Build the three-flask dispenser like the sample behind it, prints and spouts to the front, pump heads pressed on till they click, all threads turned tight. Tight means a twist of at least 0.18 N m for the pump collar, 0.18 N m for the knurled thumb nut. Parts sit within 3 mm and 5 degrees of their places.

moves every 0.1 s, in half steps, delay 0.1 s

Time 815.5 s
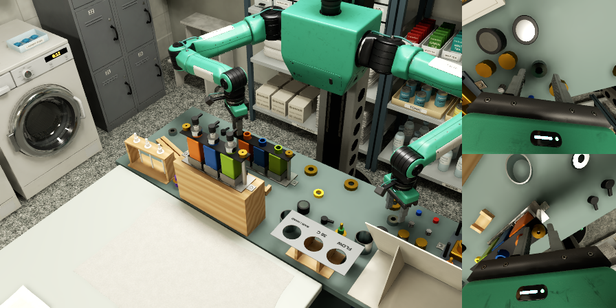C541 R485762584500600501454499589031e434722659 L608783497499600500464500593052e686709546

R500498503498392501500
R500498503500392500500
R500498503500394500500
R500498503500394500500
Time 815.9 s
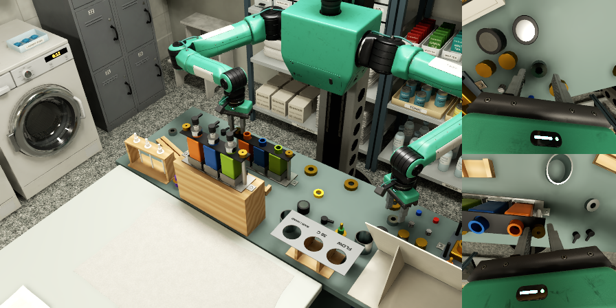C541 R485762584500600500405500530031e434722659 L608783497500600500464500593052e686709546

R500498503498392501500
R500498503497394500500
R500498503500394500500
R500498503500394500500
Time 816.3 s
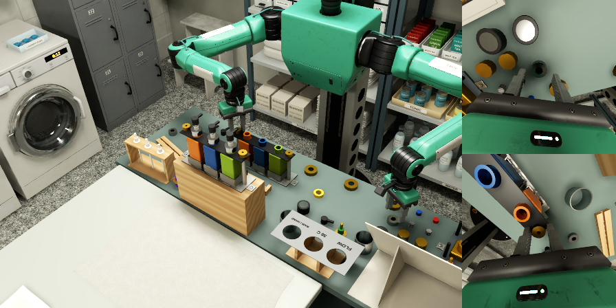C541 R485762584500600500412500453031e433721660 L608783497500600500464500593052e686709546

R501498502498394501500
R501498504498394501500
R501498504500394500500
R500500503500394500500
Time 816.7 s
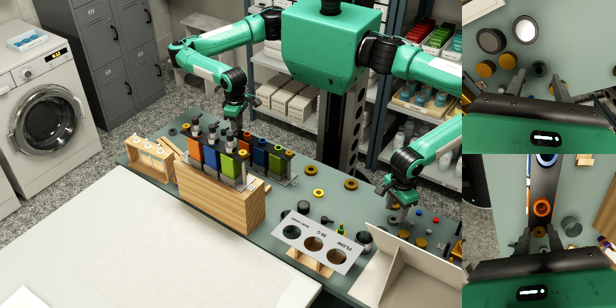C541 R485762584500600500470500405031e433721660 L608783497500600500464500593052e686709546

R500500503500394500500e498492501
R500498503498394501500
R500498503498392501500
R500498503500392500500
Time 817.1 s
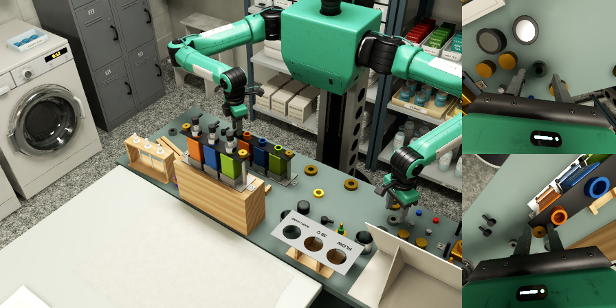C541 R485762584500600500546500411031e433719660 L608783497499600500464500593052e686709546

R500498503500394500500
R501498502498394501500
R501498502498394501500
R500498503500394500500
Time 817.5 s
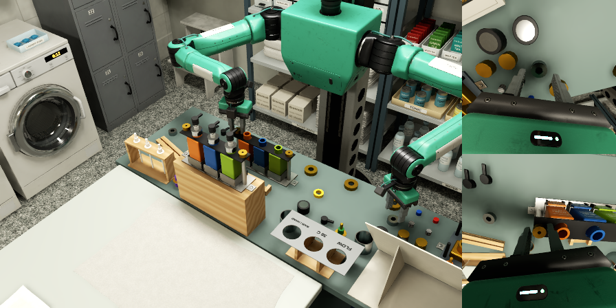C541 R485762583500600500596500470031e433719660 L608783497500600500464500593052e686709546

R500498503500402500500
R500498503498436501500
hold
R501498504500496500500
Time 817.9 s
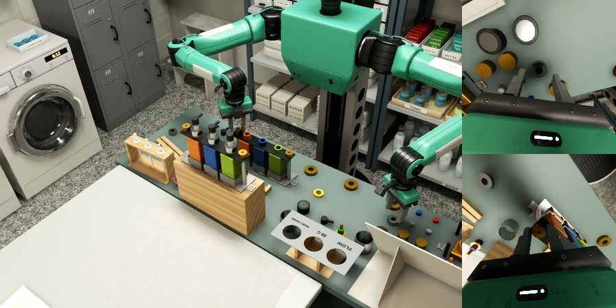C541 R485762583500600500596500527031e433719660 L608783497500600500464500593052e686709546

R501500504500500500487
R500500503
hold
R500498503
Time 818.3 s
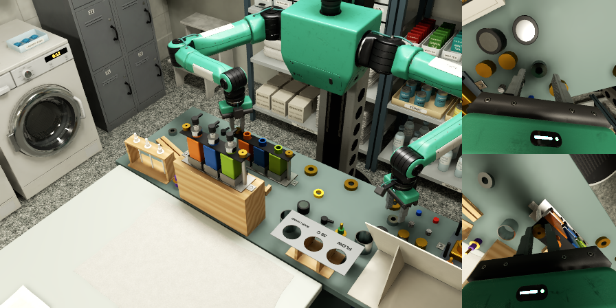C541 R485762584500600500596500527023e433719660 L608783497500600500464500593052e686709546

R500498503500508500500
R500498503500544500494
R500498503500584500500
R500498503502602499500
